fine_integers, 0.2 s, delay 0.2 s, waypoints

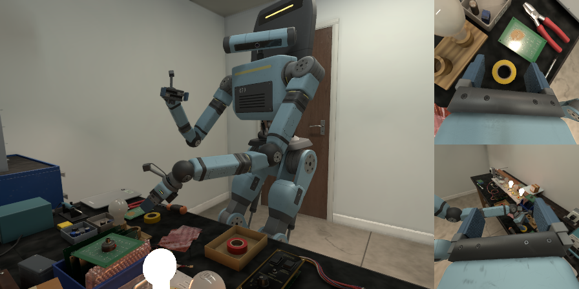R 547 -59 473, 25 97 -8, 95 -23 20, 94. L 761 141 67, 52 -52 -68, -71 -71 0, 76. Camera 1035 969 379, -56 -82 -13, -82 57 -3
54742,-5940,47328,-13673,-13032,-14843,9400,76114,14079,6724,24275,-10013,10600,7617

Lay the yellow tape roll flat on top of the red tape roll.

54736,-5910,47334,-13672,-13035,-14841,9400,76085,13989,6503,24276,-10031,10604,7617
